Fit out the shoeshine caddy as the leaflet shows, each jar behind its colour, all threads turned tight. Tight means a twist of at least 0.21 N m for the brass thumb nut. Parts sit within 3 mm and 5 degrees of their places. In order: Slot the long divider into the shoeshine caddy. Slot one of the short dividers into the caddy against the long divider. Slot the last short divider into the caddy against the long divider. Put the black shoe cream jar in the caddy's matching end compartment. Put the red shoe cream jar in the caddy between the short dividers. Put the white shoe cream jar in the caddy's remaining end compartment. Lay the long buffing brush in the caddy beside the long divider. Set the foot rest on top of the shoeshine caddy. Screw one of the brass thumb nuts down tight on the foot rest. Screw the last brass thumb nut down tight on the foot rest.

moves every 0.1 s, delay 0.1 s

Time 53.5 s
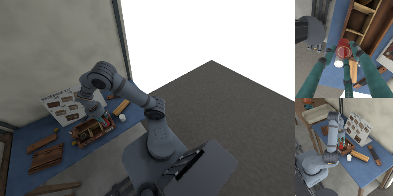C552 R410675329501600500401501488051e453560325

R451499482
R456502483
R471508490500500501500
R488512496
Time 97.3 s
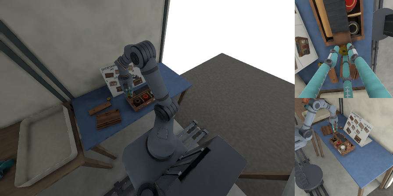C552 R458658382500600500592500462029e491550348

R500500500499537500500
R500500500500548500500
R500500500499554500500
R500500500499554500500
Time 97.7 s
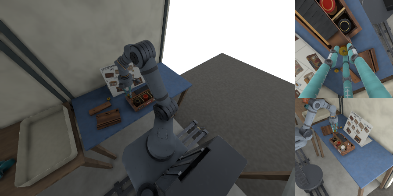C552 R458658382500600500556500417029e491550348

R500500500500555500500
R500500500500552500500
R499500500499540500500
R499500500500526500500
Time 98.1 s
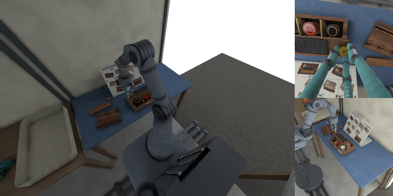C552 R458658382500600500482500402029e490549348

R499500500500519500500
R499500500500518500500
R499500500500518500500
R499500500500520500500
